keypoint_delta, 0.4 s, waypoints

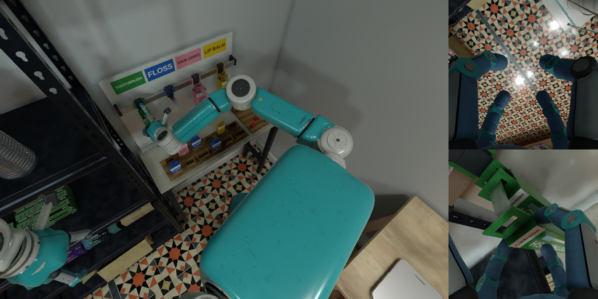R -288 695 531, -53 49 69, 30 87 -39, 124, tips 0 -98 105, 25 0 123, 0 39 123, -24 0 124. L -289 460 26, -1 100 0, 66 0 75, 48, tips 0 31 123, 30 0 124, 0 -30 124, -30 0 124. Base. Camera 976, 1 86 52, 100 -1 0

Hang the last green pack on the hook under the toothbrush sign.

R488500518500502498495496502t500499500i490500496m500501500r510500496 L500500500503500503497500497t500500500i500500500m500500500r500500500 B500500500
